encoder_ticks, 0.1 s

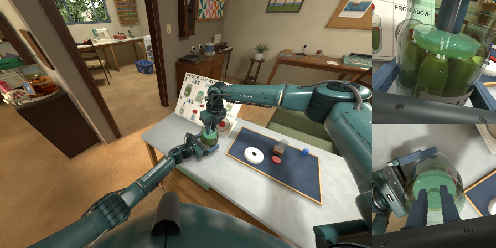R joints 91 33 -104 81 -86 77 -153, 531 -175 937, -1 1 -100, 34 -94 -1, 20. L joints 32 -5 -49 53 -53 23 -109, 535 -186 860, 43 -90 -8, -90 -43 0, 96. Torso joints 434. Base. Camera 112 -9 1369, 74 -8 -67, -11 -99 0
3087,2419,866,2966,1070,2929,312,20,2409,1995,1486,2649,1443,2314,809,96,434,0,0,2048

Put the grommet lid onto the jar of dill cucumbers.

3086,2419,866,2966,1070,2928,312,38,2409,1996,1485,2650,1443,2314,810,87,434,0,0,2048
